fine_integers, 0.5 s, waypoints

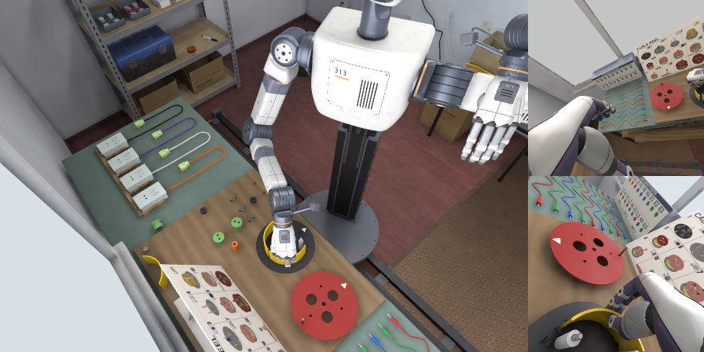R 497 -37 73, 5 2 -100, 87 49 5, 0, tips 14 39 124, 24 52 125, 6 54 125, -10 43 56, -22 42 51. L 250 300 568, 0 0 -100, -100 0 0, 96, tips 15 12 123, 21 -106 124, 4 -106 125, -13 -107 122, -28 -104 102. Base. Camera 908 164 1177, -49 -32 -81, -46 89 -7
49730,-3654,7300,15729,26810,623,0,1424,3895,12403,2353,5153,12501,641,5351,12510,-1046,4336,5565,-2205,4189,5105,24980,29988,56850,22216,-22209,-3,9600,1509,1200,12309,2108,-10567,12423,399,-10621,12530,-1253,-10689,12155,-2813,-10440,10220,0,0,0

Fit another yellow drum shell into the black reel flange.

49776,-3784,8840,15732,26810,625,1657,1503,3037,12408,2347,6264,12503,627,6220,12522,-1046,4236,5865,-2204,4088,5405,24968,30017,56831,22215,-22209,-10,9600,1509,1197,12309,2108,-10566,12423,399,-10620,12530,-1253,-10689,12155,-2813,-10440,10220,10,29,-1
